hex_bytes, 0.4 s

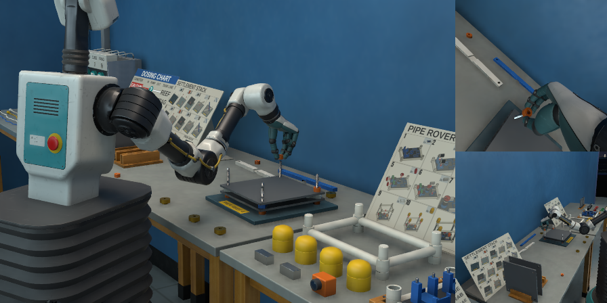R 167 490 2107, 0 100 0, 78 0 62, 12, tips 15 31 124, 24 60 125, 6 56 125, -10 43 56, -22 42 51. Base. Camera 615, 0 22 98, 100 0 0

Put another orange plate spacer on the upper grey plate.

8038039E7800800800FF17EF7F58048037F27FF800800800800800800800800800800800800
